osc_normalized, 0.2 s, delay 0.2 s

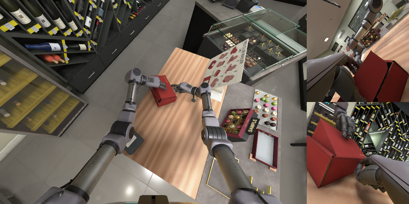R 649 -189 897, 16 49 -86, 63 61 47, 0, tips 33 78 95, 26 110 122, 5 40 64, -11 38 59, -27 36 54. L 615 -41 992, 17 -41 -90, 12 91 -39, 84, tips 12 10 123, 25 -97 125, 5 -80 125, -11 -40 69, -27 -38 60. Base. Head 0 66. Camera 219 0 1639, 41 0 -91, 0 -100 0

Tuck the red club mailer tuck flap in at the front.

[0.003, -0.006, -0.002, 0.000, 0.001, -0.006, 1.00, 0.000, 0.000, 0.000, 0.000, 0.007, -0.004, 0.000, 0.000, 0.000, 0.000, 0.000, 0.000, 0.000, 0.000, 0.000, 0.000, 0.004, -0.001, 0.000, 0.000, 0.000, -0.61, 0.000, 0.000, 0.000, 0.002, 0.008, 0.000, 0.000, 0.000, 0.000, 0.000, 0.000, 0.000, 0.000, 0.000, 0.000, 0.000, 0.000, 0.000, 0.000, 0.000]
